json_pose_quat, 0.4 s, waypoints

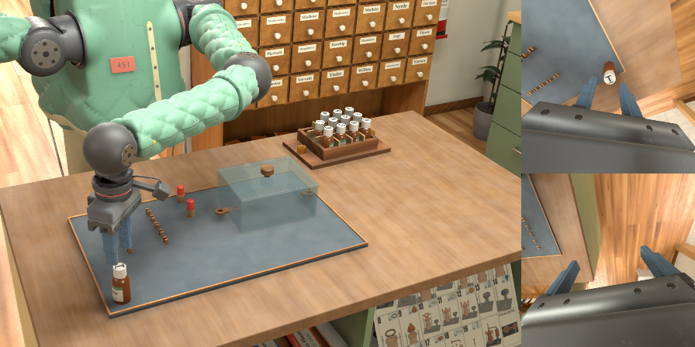R 598 -620 283, 0 0 -100, 0 -100 0, 110. L 842 -366 123, 0 0 -100, 63 -78 -1, 40. Base. Camera 1794 -728 861, -71 50 -50, 56 83 4
{"right": {"position": [0.598, -0.620, 0.283], "rotation": [0.000, -1.000, 0.000, 0.001], "gripper": 0.110}, "left": {"position": [0.842, -0.366, 0.123], "rotation": [0.002, -0.943, -0.332, 0.001], "gripper": 0.040}, "base": [0.000, 0.000, 0.000]}

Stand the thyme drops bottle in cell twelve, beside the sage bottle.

{"right": {"position": [0.598, -0.619, 0.283]}, "left": {"position": [0.845, -0.371, 0.116], "rotation": [0.000, -0.943, -0.332, -0.001]}}
